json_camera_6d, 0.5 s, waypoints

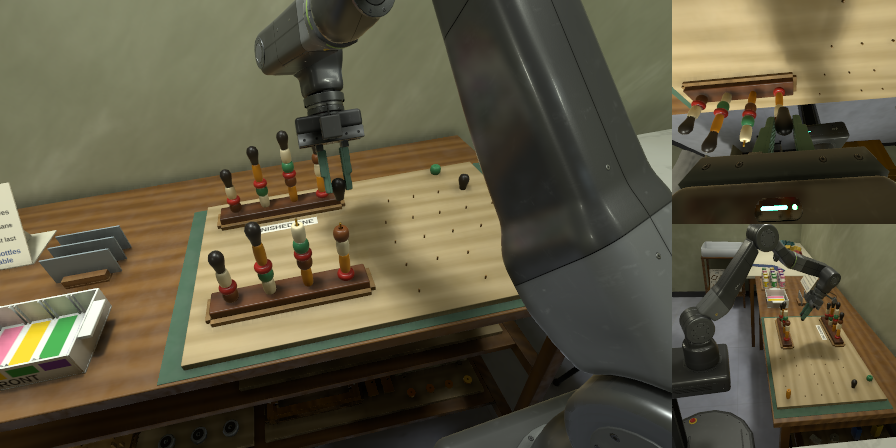R 4 -69 640, 17 98 14, 98 -18 9, 24. Base. Camera 533, -9 -78 -61
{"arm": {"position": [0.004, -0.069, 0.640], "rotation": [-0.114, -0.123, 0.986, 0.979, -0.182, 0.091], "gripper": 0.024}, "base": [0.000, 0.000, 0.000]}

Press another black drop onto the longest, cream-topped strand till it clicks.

{"arm": {"position": [-0.066, -0.051, 0.576], "rotation": [-0.115, -0.119, 0.986, 0.980, -0.178, 0.093], "gripper": 0.015}, "base": [0.000, 0.000, 0.000]}
